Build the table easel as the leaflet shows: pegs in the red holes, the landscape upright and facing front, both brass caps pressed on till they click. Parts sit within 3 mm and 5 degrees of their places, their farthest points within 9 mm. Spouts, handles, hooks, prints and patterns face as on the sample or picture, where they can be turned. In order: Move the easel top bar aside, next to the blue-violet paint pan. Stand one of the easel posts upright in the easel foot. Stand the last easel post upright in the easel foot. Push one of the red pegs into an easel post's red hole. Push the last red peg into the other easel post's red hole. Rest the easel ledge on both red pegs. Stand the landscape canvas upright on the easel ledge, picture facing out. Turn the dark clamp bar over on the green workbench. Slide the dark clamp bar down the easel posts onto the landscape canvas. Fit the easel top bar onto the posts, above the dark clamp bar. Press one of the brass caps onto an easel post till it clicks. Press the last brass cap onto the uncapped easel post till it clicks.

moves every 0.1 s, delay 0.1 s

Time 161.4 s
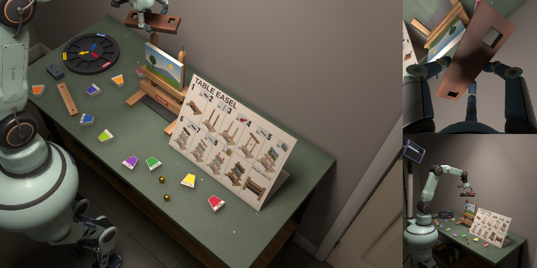C554 R456730529520595524533471590057t500454646i524520644m476521645e382655455

R513507481501517506500
R512508483501516505500
R510510489501512504500
R509511494501508503500
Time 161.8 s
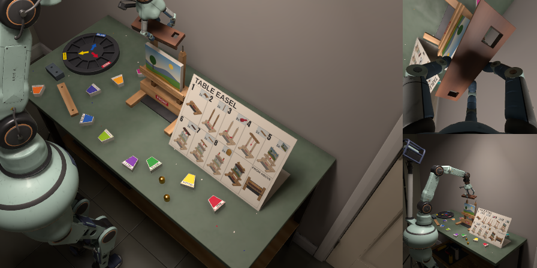C554 R461733521517596520557473577057t500454646i524520644m476521645e385655454

R506508498500504501500
R502503500
hold
R499499500500500500500
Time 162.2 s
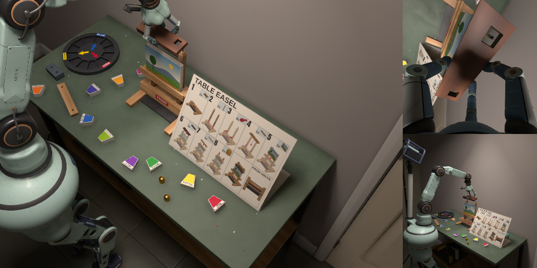C554 R464736520517597520564474572057t500454646i524520644m476521645e387656455

hold
hold
hold
R504503505498500502500
R508507510495500504500
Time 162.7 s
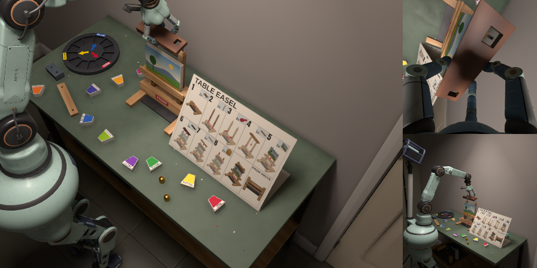C554 R464736520517597520564474572057t500454646i524520644m476521645e387656455

R510510512493500505500
R509512512493500505500
R504514506494501505500
R500515501495501504500
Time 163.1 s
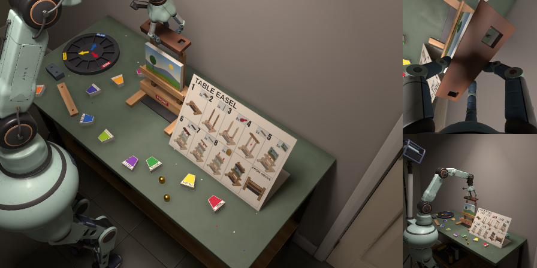C554 R467740524510599511565486574057t500454646i524520644m476521645e395663463

R499516499496500504500
R499516499496500504500
R500515499495500504500
R500513500495500504500
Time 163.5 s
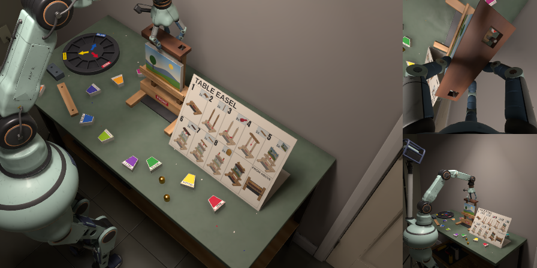C554 R467747524504600503567495574057t500454646i524521644m476521645e399667467

R499511500496500504500
R499511499497500503500
R500509500497500502500
R500508500498500502500
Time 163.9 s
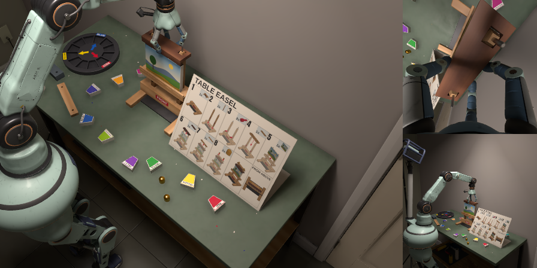C554 R467753523498600497567503574057t500454646i524521644m476521645e403671470

R500507500499500502500
R500506500499500501500
R500506500499500501500
R500505500499500501500
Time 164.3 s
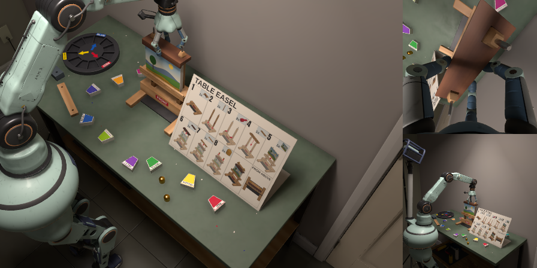C554 R467756523496600494567507574057t500454646i524520644m476521645e405673472

hold
hold
hold
hold
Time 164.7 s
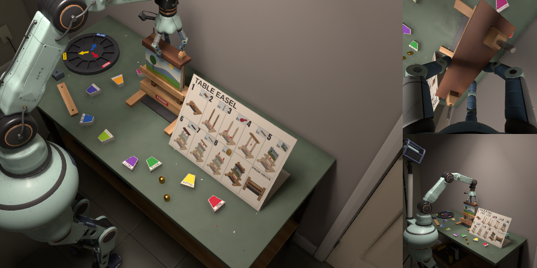C554 R467757523495600494566508574057t500454646i524520644m476521645e406674472

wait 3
Rt500511498i496494498m504494498
Rt500499500i499500500m501500500
Rt500498500i502501500m498501500
Rt500496500i504502500m496502500
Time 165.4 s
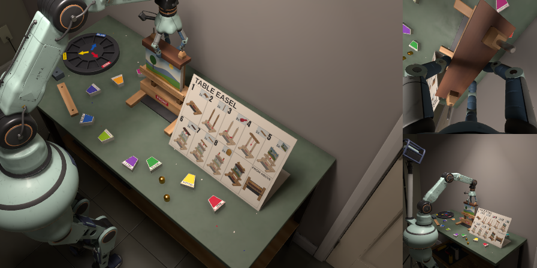C554 R467757523495600494566508574059t500452646i524521645m476522645e406674472

Rt500491500i516507501m484507501
Rt500486500i522508501m478508501
Rt500493500i517505501m482505501
Rt500501500i510501501
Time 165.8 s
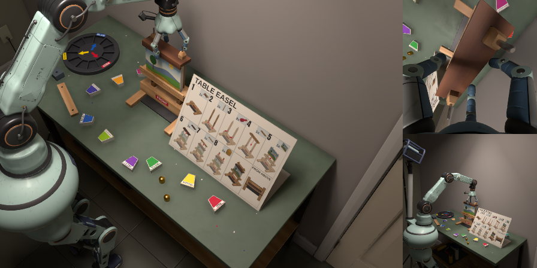C554 R467757523495600494566508574090t500441647i541528646m459528646e406674472

Rt500505500m496499500
hold
hold
hold
R500493501503500497500t500512500i490494500m511494500
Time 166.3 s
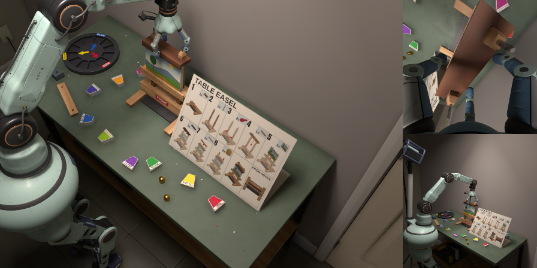C554 R467757523495600494566508574095t500444647i548528647m452528646e406674472

R500483501505500495500
R498473504508501493500t500511500i490494500m511494500
R496469509510503491500t500500499i499499500m501499500
R491471514511506490500t500507499i491494499m509494499
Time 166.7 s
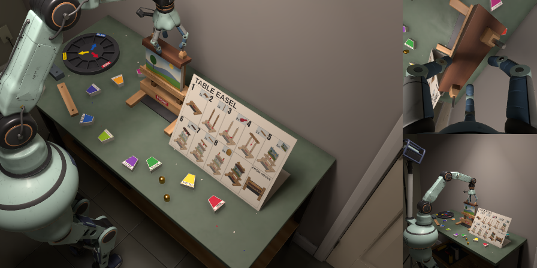C554 R467751524501600501567498574073t500456647i539523647m462522646e401669469

R485476517511508490500t500514498i483490496m517490496
R477479517512509490500t500504501i497498500m502499501
R469481513513509490500t500503500i497499500m502499500
R460486505512507492500t500496501i506504502m493504502
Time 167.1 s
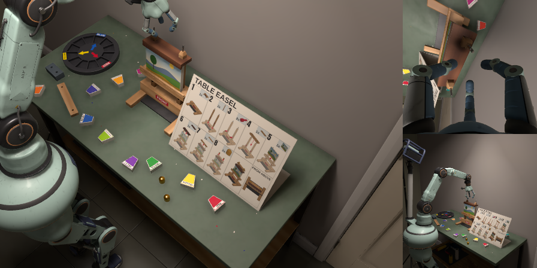C554 R461739532518597517573476564049t500465646i527516645m473515645e389659462

R452492499510504495500
R450502493506501498500
R451513490503500500500
R455523491502500502500
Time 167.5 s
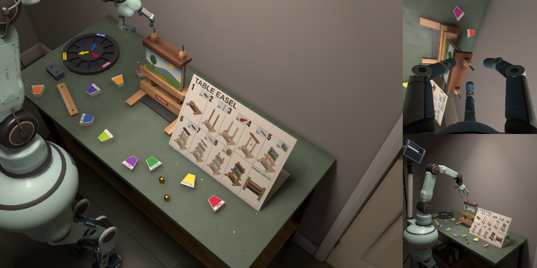C554 R441736532528592529574460554060t500462647i533519647m467519647e373651449

R459530494501500503500
R463536498501500504500
R466540500501501505500
R467542501501501506500
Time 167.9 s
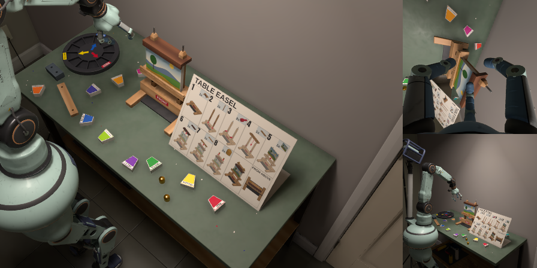C554 R423748529525592531575461553061t500462647i533519647m467519647e368649444

R469542502501501507500
R470544502499502507500
R472545501498502507500
R473545501497502507500
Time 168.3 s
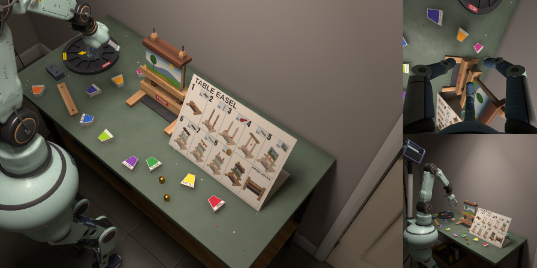C554 R409767529518593531580468551061t500462647i533519647m467519647e370651451

R472545500496502507500
R470543499494501507500
R468541498493501507500
R464537498492501507500
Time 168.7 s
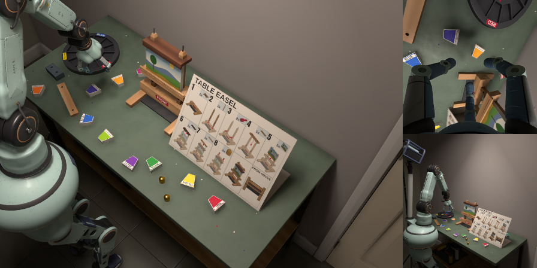C554 R396787529509597524584480550061t500462647i533519647m467519647e374656465

R459533498492502507500
R456528496491502506500
R454525494491502505500
R455522493491501504500
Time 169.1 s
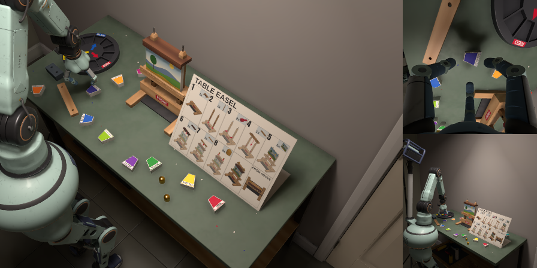C554 R379802527500599511587494549061t500462647i533519647m467519647e372663479

R459521492491501503500
R470520493494501503500
R482518496497501502500
R492511498
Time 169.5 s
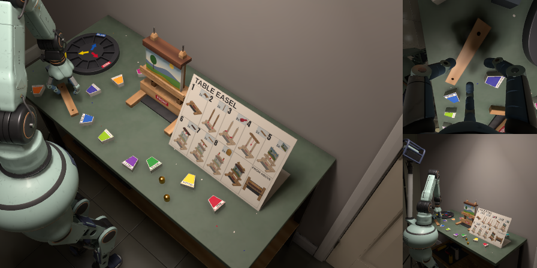C554 R361811523497600499588503548061t500462647i533519647m467519647e365669488

hold
hold
hold
hold
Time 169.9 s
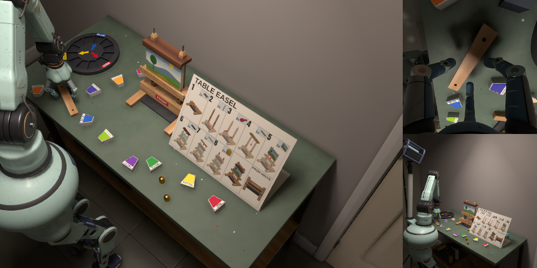C554 R359814523496600498588505547061t500462647i533519647m467519647e364671491

hold
hold
R503504498
R505509496499499500500
R505513496
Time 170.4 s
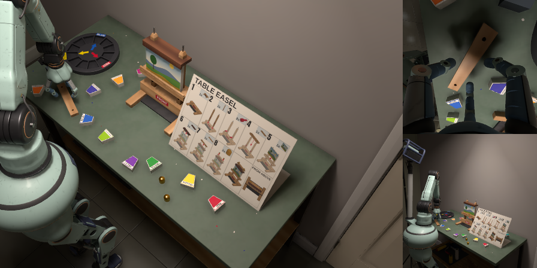C554 R360815522496600498588505547061t500462647i533519647m467519647e365671491

R502514499
R501513499
R500510500
R500505500
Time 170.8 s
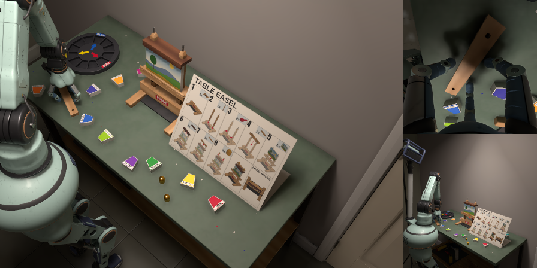C554 R361820521496600497588505548061t500462647i533519647m467519647e366675495

R500502500
hold
hold
Rt500506500i495497500m505497500
Rt500512500i489494500m511494500
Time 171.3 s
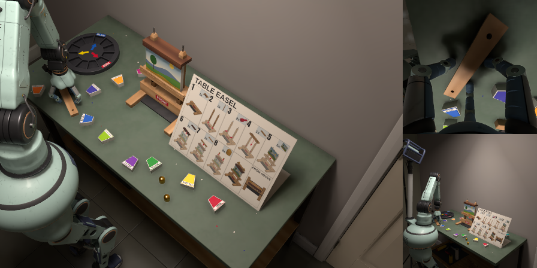C554 R361822521496600497588505548061t500462647i533519647m467519647e366676496

Rt500512500i489494500m511494500
Rt500503499i496497499m504498499
Rt500507497i490493496m510494496
Rt500514494i484489491m516489491
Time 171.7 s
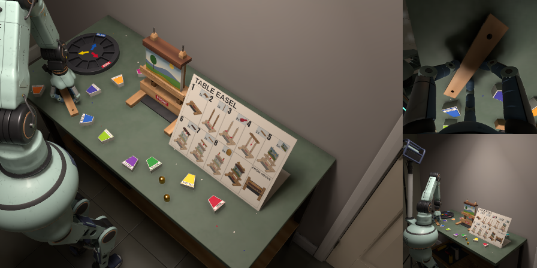C554 R361822521496600497588505548043t500470647i525515647m475516647e366676496

Rt500516494i483489491m517489491
Rt500519493i486489493m513489493
Rt500518493i489489494m511490494
hold
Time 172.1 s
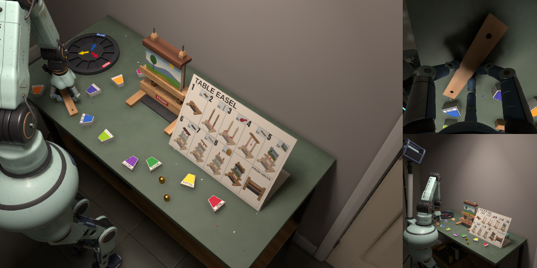C554 R361822521496600497588505548029t500471646i513513642m486513642e366676496

Rt500518494i494490496m506490497
R500498500t500517494i496491497m503491498
R501489500501500500500
R504480501502500500500t500515495i498492498m501492498
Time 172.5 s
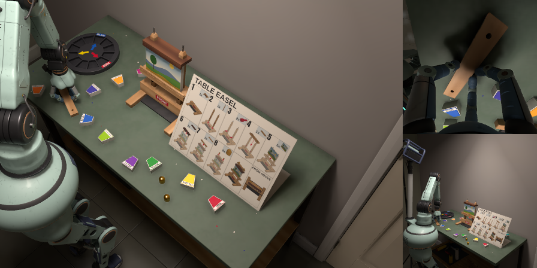C554 R361822521496600497588505548026t500470647i511513642m490513642e366676496

R515472502505499499500t500514495i499493498m500493498
R527468503508499498500t500513496i500493499m499493499
R535467502511499497500i501494499m499494499
R539468501512498496500t500512496
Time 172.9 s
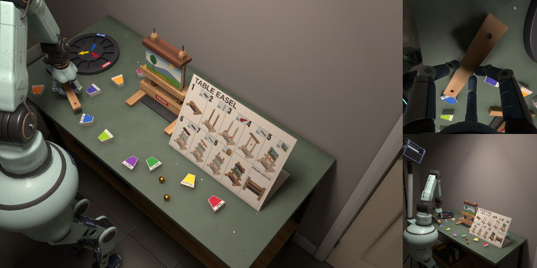C554 R368810523497600505587500549027t500470647i511513642m489513642e369667486

R541468500511497494500m499494500
R542467498510497493500
R541467496508497493500
R540467495506497492500
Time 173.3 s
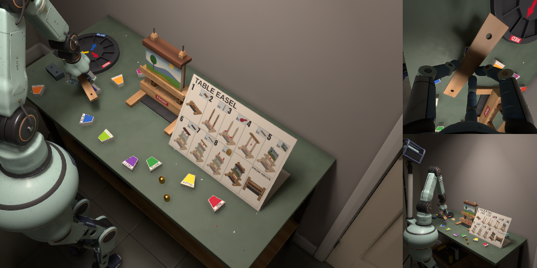C554 R385796523504597522585485551027t500470647i511513642m489513642e373658469

R541467495505497492500t500511496i502494499m498494499
R540467495503497492500i502494500m498495500
R541466495501497493500
R540466495499498494500t500512496i501494500m499494500
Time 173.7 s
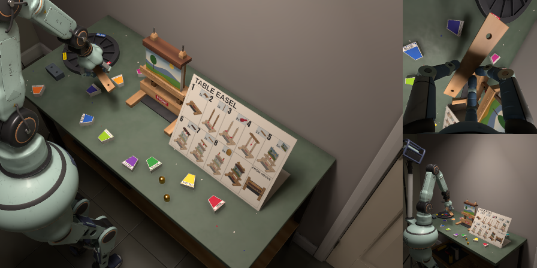C554 R403781522513594530580472554028t500470647i512513642m489513642e372653455

R540466494498498495500
R540465493497497495500
R538466492497497496500
R539465491496497497500t500511497i502495500m498495500
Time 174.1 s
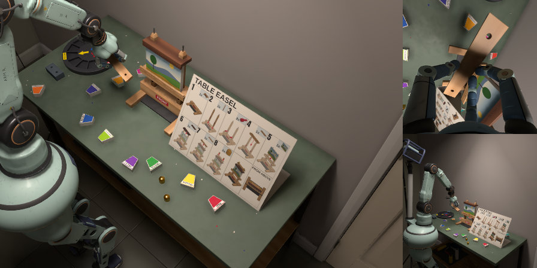C554 R420767519518594529575468558028t500470647i512513643m489513643e371650447

R539466491495497499500
R539466491494497501500t500510497m497495500
R537469491492496503500i503495500
R536470491490495505500t500509497m496496500
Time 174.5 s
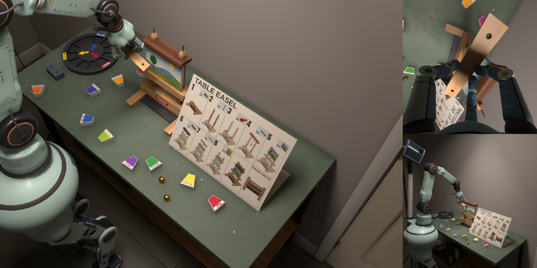C554 R437751515518595524572471563028t500470647i512513643m488513643e372650446

R533471491490495506500i504496501
R529474491490496507500m495496501
R526478491490496507500i503496500m497496501
R523483491491496507500
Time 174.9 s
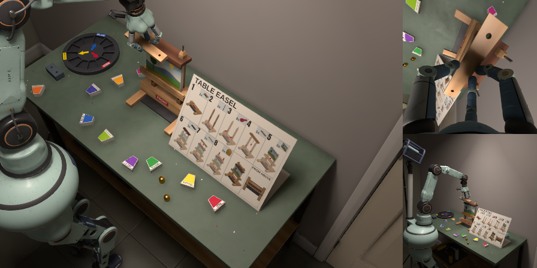C554 R451739511508599510569487572029t500470647i513514643m487514643e382654451

R517492495493498506500
R513499499495499504500
R507502501t500510497i502495500m498495500
hold
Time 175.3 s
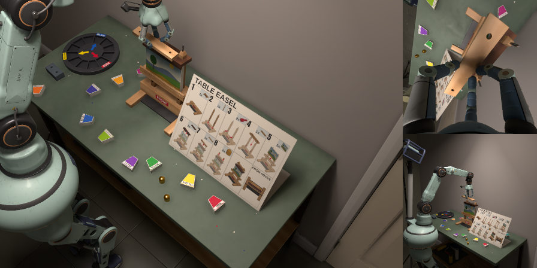C554 R459734508498600500566501575030t500470647i513514643m487514643e391659457

hold
hold
hold
hold
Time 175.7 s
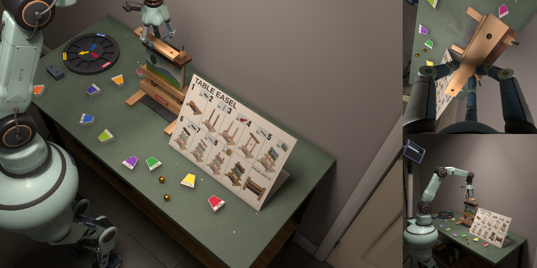C554 R460735509498600499566502575029t500470647i513514643m487514643e392659457

hold
R503502506499500500500
R506503513498500500500
R508504517498500500500
R508505517498500500500
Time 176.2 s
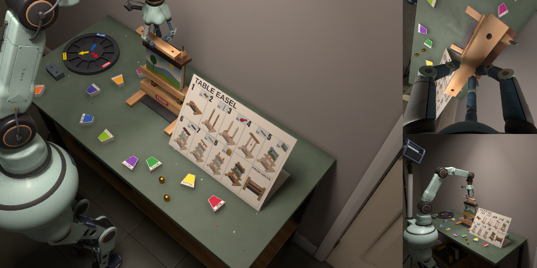C554 R461735511498600498566503575029t500470647i513514643m487514643e394661460

R509505517498500500500
R509504518498500500500
R509505518498500500500
R509505518498501500500
